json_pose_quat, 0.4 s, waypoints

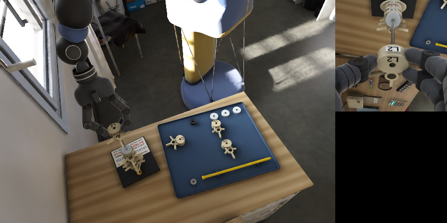R 307 -1034 341, 33 -14 -93, 38 93 0, 36, tips 0 -30 176, 15 28 178, -15 28 178. Base. Camera 743 -1153 935, -46 37 -81, 74 67 -11
{"arm": {"position": [0.307, -1.034, 0.341], "rotation": [0.178, 0.189, 0.965, -0.036], "gripper": 0.036, "thumb": [0.000, -0.030, 0.176], "index": [0.015, 0.028, 0.178], "middle": [-0.015, 0.028, 0.178]}, "base": [0.000, 0.000, 0.000]}

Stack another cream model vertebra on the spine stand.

{"arm": {"position": [0.305, -1.034, 0.327], "rotation": [0.191, 0.189, 0.962, -0.038], "gripper": 0.021, "thumb": [0.000, -0.019, 0.173], "index": [0.015, 0.019, 0.175], "middle": [-0.015, 0.019, 0.176]}, "base": [0.000, 0.000, 0.001]}
